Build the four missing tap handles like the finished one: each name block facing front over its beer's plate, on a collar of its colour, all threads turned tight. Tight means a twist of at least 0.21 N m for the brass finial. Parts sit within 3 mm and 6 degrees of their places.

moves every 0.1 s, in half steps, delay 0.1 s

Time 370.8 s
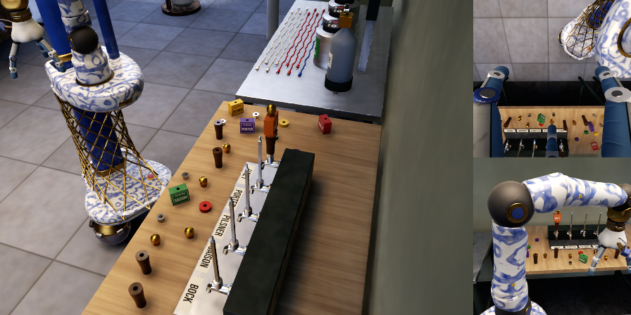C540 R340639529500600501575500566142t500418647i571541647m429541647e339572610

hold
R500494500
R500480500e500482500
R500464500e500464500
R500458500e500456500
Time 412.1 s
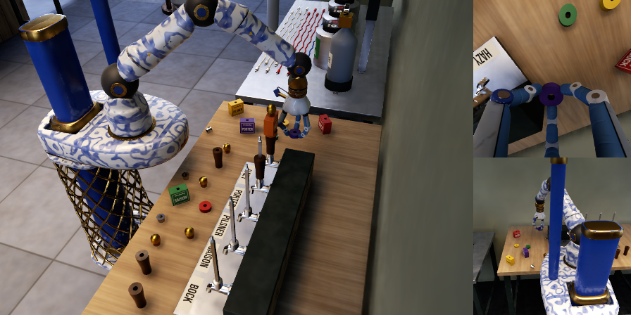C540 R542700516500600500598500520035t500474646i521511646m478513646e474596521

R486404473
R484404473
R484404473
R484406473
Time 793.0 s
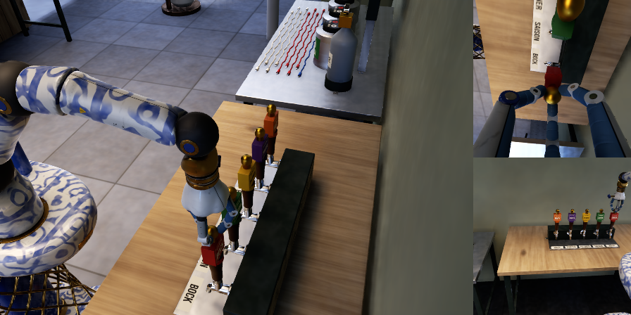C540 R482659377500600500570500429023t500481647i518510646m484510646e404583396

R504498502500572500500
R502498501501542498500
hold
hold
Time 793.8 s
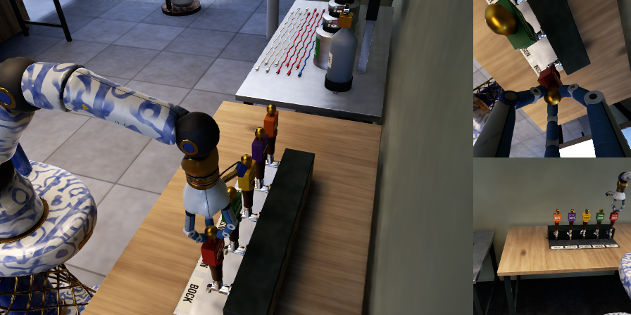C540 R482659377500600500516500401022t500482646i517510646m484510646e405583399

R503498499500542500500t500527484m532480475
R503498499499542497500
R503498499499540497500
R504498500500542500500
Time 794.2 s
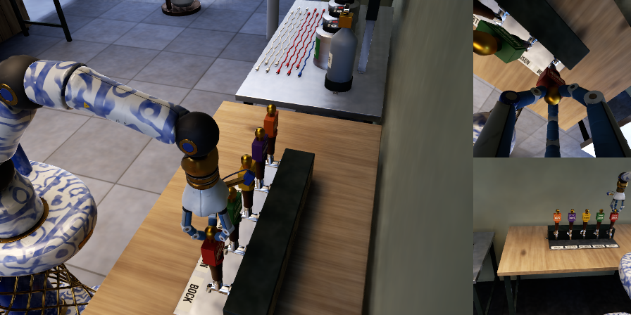C540 R482659377500600500485500401021t500482646i517510646m485511646e406583401

R504498500500542500500
R504498500500542500500
R503498499500542500500i467483475m530478475
R503498499501542498500
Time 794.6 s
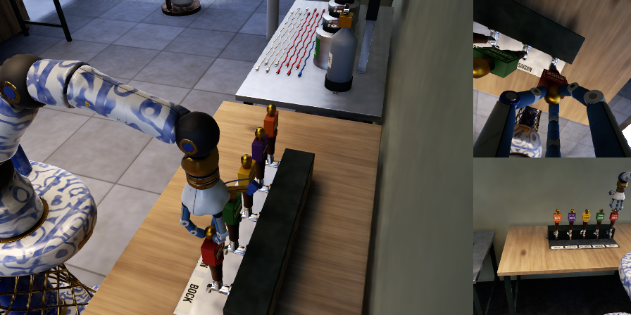C540 R482659377499600500454500411021t500482646i518509646m486511646e406583403

R504498500501542498500
R505498498500542500500i465485475m528477475
R505498498498542499500
R504498497498540499500e500500500
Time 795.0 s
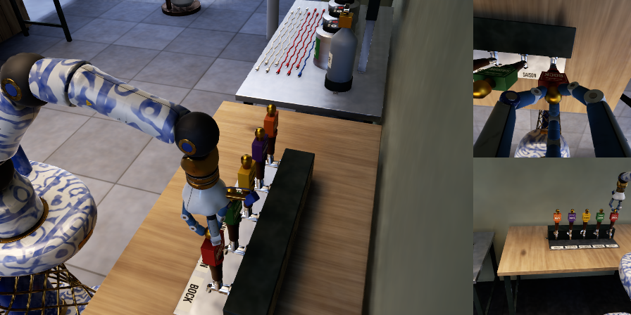C540 R482659377500600500429500430021t500483646i519508646m487512646e407583404

R504498497500530500500
R504498497500520500500t501526485i463487475m526475476
R504498497500516500500
R501500498500494500500i462488474m525473476
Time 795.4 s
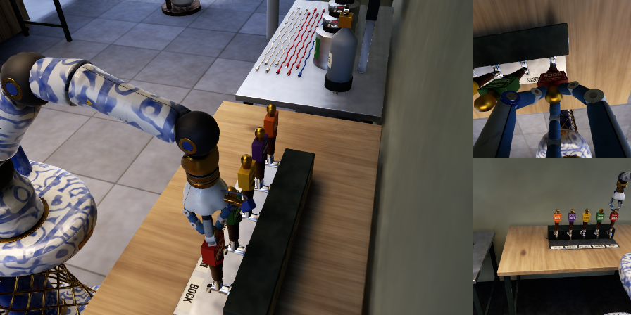C540 R482659377500600500416500446021t500483646i520507646m488513645e407583405

hold
hold
Rt501526484i462488474m525474476
Rt501526484i462489474m525473476
R501500498500498500500t501515492i477491488m516484488
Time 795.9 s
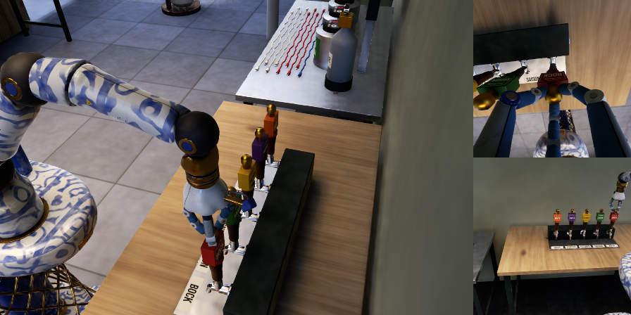C540 R482659377500600500418500442021t500483646i519508646m487512645e407583404

R501500498500492500500t500501499i497499499m502498499
R501500498500486500500t500499500i501500500m499500500
R501500498500478500500t500499500i501501500m499501500
R500492500500480500500
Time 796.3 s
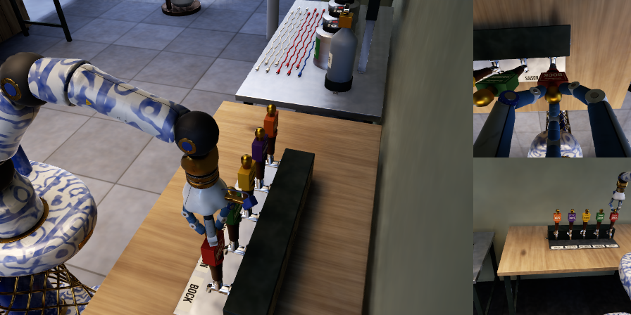C540 R482659377500600500423500436025t500481646i521509646m485513646e406583404

R496470503500490500500t500499500
R482448505t500493500i505503500m494502500
R461432513t500486500i510507500m487504500
R440428518t500483500i513510500m483506500
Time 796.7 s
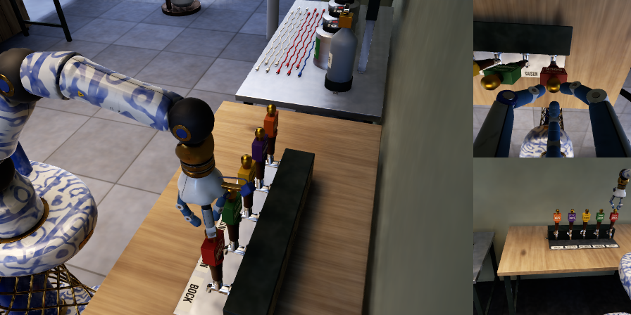C540 R480651378500600500428500430031t500477646i523511646m483514646e404581404

R425438524i508507500m487505500
R414450528
R411456529
R422460525
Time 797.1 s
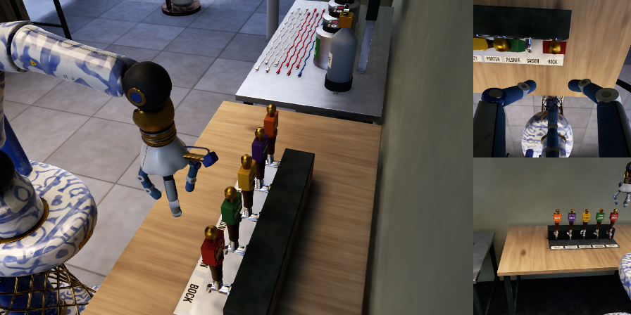C540 R460637385501600500428501430059t500462646i533519646m468519646e382568409

R440470520
R463482513
R484492506
hold
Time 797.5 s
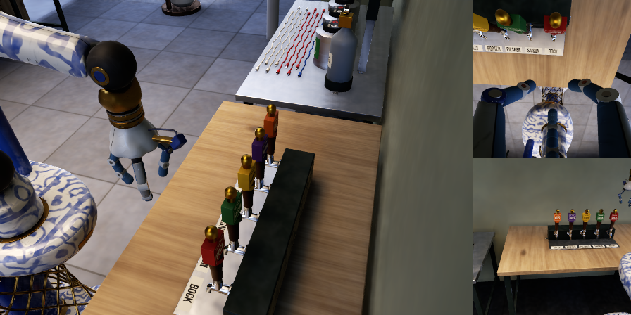C540 R451632388501600500428500430060t500462646i533519646m468520646e373565410

hold
hold
hold
hold
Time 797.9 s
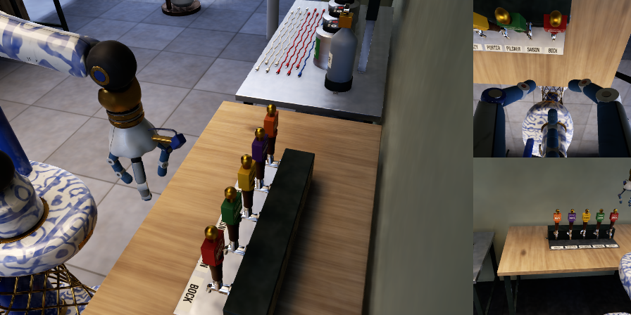C540 R451632388500600500428500430060t500462646i533519646m468520646e373565411

hold
hold
hold
hold
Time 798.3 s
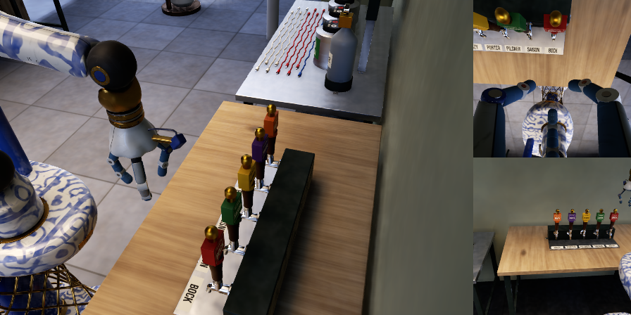C540 R451632388500600500428500430060t500462646i533519646m468520646e373565411

hold
hold
hold
hold
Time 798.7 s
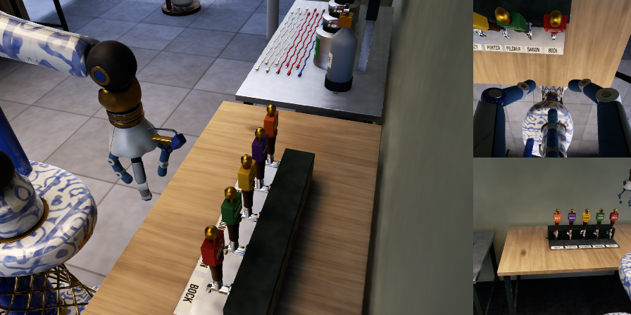C540 R451632388500600500428500430060t500462646i533519646m468520646e373565411

done
